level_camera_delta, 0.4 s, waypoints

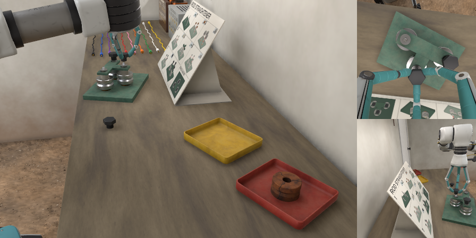R -189 340 1138, 1 100 0, 21 -1 98, 24, tips 0 -18 198, 16 10 199, -16 10 199. Base. Camera 465, 0 46 89, 100 0 0

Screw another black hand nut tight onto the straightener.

R499504500500495501485t500523492i465479482m535479483 B500500500
